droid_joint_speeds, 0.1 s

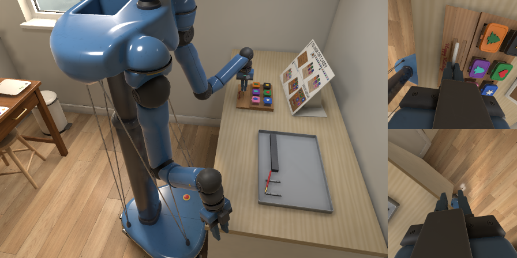R joints 40 -6 136 0 -114 0, 331 -427 960, 22 -18 -96, -64 -77 0, 28. L joints 47 13 104 0 -114 43, 377 529 905, 4 4 -100, 100 0 4, 7. Torso joints 697. Base. Camera 335 -897 1840, -14 73 -67, 99 17 -1

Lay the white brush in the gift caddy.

[0.03, 0.00, 0.00, 0.02, 0.00, -0.02, 0.71, 0.00, -0.10, -0.13, 0.00, 0.23, 0.00, 0.96, 0.000, 0.000, 0.000, 0.00]
